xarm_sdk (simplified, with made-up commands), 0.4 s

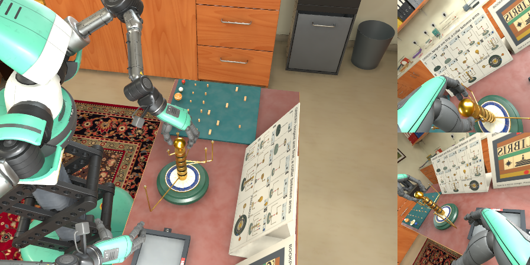R 296 -336 923, -9 88 -48, 96 -5 -27, 96, tips 15 -12 123, 21 106 124, 4 106 125, -13 107 122, -28 104 102. L 470 -98 970, 1 -1 -100, -98 19 -1, 42, tips 15 -18 124, 24 -75 126, 6 -76 125, -10 -40 66, -21 -39 59. Base. Camera 493 -870 1869, 3 67 -74, 100 -7 -2
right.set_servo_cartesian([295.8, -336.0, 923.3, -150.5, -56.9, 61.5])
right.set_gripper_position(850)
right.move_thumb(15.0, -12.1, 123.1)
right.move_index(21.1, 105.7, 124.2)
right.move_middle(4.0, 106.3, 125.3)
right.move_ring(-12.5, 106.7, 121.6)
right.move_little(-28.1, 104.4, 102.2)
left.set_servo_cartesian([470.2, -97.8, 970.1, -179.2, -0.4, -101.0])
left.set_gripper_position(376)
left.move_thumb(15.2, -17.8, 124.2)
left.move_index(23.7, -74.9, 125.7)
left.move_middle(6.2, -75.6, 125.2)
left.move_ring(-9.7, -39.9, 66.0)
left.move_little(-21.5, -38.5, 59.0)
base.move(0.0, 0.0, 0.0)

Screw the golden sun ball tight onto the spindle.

right.set_servo_cartesian([295.8, -336.2, 923.5, -150.5, -56.9, 61.5])
right.move_thumb(14.9, -12.0, 123.1)
right.move_index(21.1, 105.6, 124.3)
right.move_ring(-12.6, 106.7, 121.6)
left.set_servo_cartesian([469.7, -98.3, 971.1, -179.3, -0.9, -52.7])
left.set_gripper_position(264)
left.move_thumb(15.0, -19.5, 124.3)
left.move_index(23.7, -64.2, 125.7)
left.move_middle(6.2, -66.6, 125.2)
left.move_ring(-9.8, -40.2, 65.5)
left.move_little(-21.3, -38.5, 59.1)
